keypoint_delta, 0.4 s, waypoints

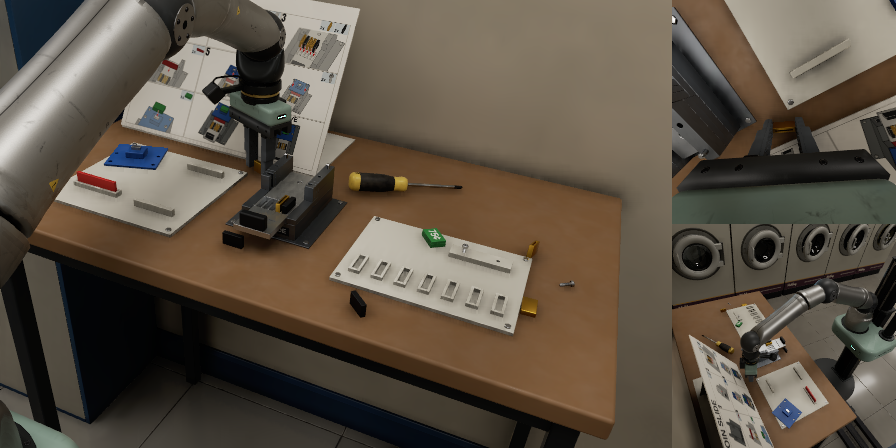R -97 493 991, 0 100 0, -69 0 72, 31. Camera 513, 4 52 85, 100 -7 0

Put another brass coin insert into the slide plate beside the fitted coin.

R505446479477501521524501480
